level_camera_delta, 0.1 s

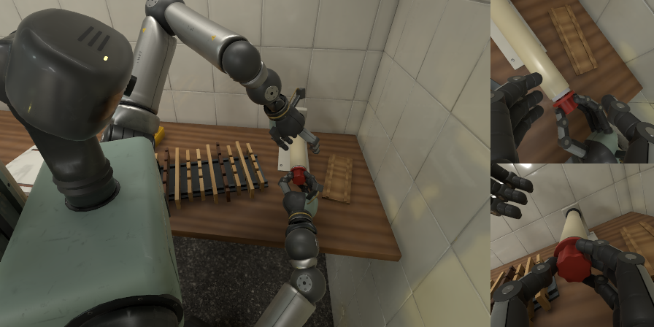R 159 509 586, 13 0 99, 94 33 -12, 33, tips 0 -24 145, 23 13 145, 0 27 147, -23 15 145. L 157 400 607, 50 82 28, 66 -15 -74, 72, tips 0 45 145, 23 -44 147, 0 -44 146, -23 -44 147. Base. Camera 630, 0 61 79, 100 0 0

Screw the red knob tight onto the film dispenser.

R502500500503500528501t500500500i500501500m500501500r500501500 L500500500500500500501t500500500i500500500m500500500r500499500 B500500500
